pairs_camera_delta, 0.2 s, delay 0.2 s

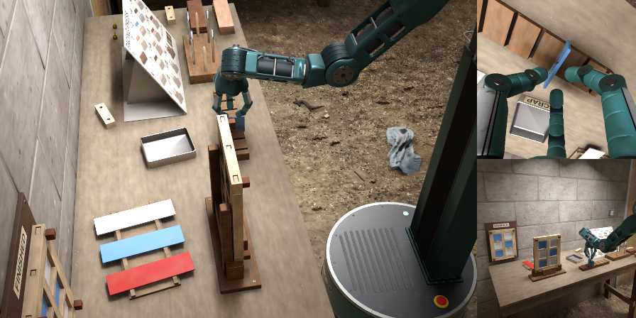R -20 -137 1619, 1 65 76, 17 75 -64, 25, tips 0 -21 153, 18 10 153, -18 11 152. Base. Camera 1926, -2 -72 -70

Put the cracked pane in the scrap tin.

position x=+1 y=+2 z=+2 grip=-2 thumb thumb_x=+0 thumb_y=+3 thumb_z=+0 index index_x=-2 index_y=-1 index_z=+0 middle middle_x=+2 middle_y=-1 middle_z=+0 | base forward=+0 left=+0 turn_left=+0.0
